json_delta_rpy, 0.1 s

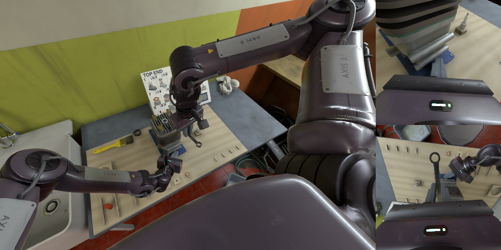R 400 -188 1044, 1 -2 -100, -18 98 -2, 13. L 447 -141 818, 63 -56 -53, -66 -75 1, 0. Base. Head -28 52. Camera 118 -40 1500, 54 -29 -79, -47 -88 0

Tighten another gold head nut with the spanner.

{"right": {"position": {"x": -0.1, "y": 2.2, "z": 0.3}, "rotation": {"roll": 0.1, "pitch": 0.1, "yaw": -1.4}, "grip": 0.00}}
